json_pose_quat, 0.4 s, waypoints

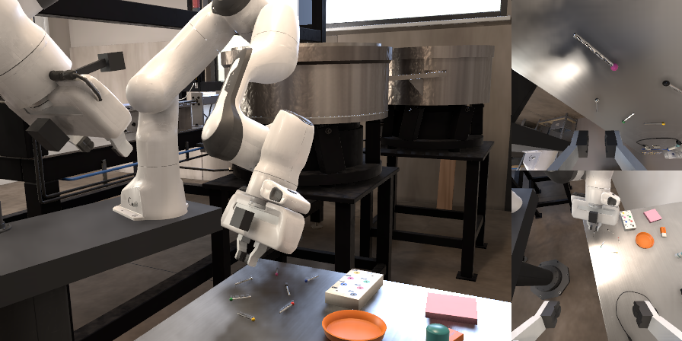R 544 -116 1025, 3 65 -76, 100 -2 2, 80. L 543 172 779, -11 -44 -89, 97 -24 0, 18. Camera 1147 -497 1116, -64 74 -19, 76 65 -2
{"right": {"position": [0.544, -0.116, 1.025], "rotation": [0.234, -0.669, -0.658, -0.255], "gripper": 0.080}, "left": {"position": [0.543, 0.172, 0.779], "rotation": [0.143, 0.767, 0.598, -0.183], "gripper": 0.018}}

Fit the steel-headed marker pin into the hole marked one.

{"left": {"position": [0.543, 0.171, 0.744], "rotation": [0.143, 0.767, 0.599, -0.183]}}
